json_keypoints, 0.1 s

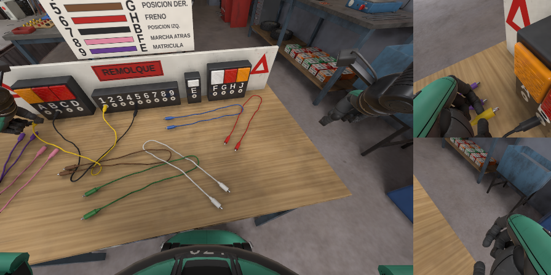R 440 -351 140, 20 17 -97, 64 -77 0, 13, tips 17 27 106, 17 67 107, 6 43 74, -10 40 66, -21 39 60. L 496 620 52, 34 -9 -94, 14 -98 14, 0, tips 18 -35 106, 19 -56 108, 7 -45 63, -10 -43 56, -22 -42 50. Base. Head 0 46. Camera 128 0 450, 61 0 -79, 0 -100 0
{"right": {"points": [415.7, -370.9, 255.7, 429.2, -338.6, 139.8, 450.1, -363.6, 139.8], "thumb": [17.5, 27.3, 106.2], "index": [17.4, 66.7, 107.4], "middle": [6.2, 43.0, 74.3], "ring": [-10.2, 40.1, 65.9], "little": [-21.1, 38.7, 59.7]}, "left": {"points": [455.1, 630.4, 164.6, 497.8, 610.1, 53.8, 494.9, 630.0, 50.9], "thumb": [17.6, -35.2, 105.9], "index": [18.8, -56.0, 107.9], "middle": [6.5, -45.0, 62.7], "ring": [-10.0, -43.1, 55.5], "little": [-22.0, -42.1, 50.4]}, "base": [0.0, 0.0, 0.000], "head": [0.000, 0.799]}

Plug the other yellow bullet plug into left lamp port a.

{"right": {"points": [415.9, -371.1, 255.5, 429.5, -338.8, 139.6, 450.3, -363.7, 139.6], "thumb": [17.6, 27.4, 106.2], "index": [17.4, 66.8, 107.5], "middle": [6.2, 43.1, 74.3], "ring": [-10.4, 40.6, 66.2], "little": [-20.7, 38.8, 59.6]}, "left": {"points": [455.9, 631.7, 161.4, 498.8, 611.8, 50.6, 495.8, 632.0, 47.7], "thumb": [20.9, -55.0, 93.7], "index": [22.8, -37.0, 93.9], "middle": [6.6, -45.0, 62.7], "ring": [-10.3, -42.5, 55.7], "little": [-21.6, -42.1, 50.3]}, "base": [0.1, 0.0, 0.000]}
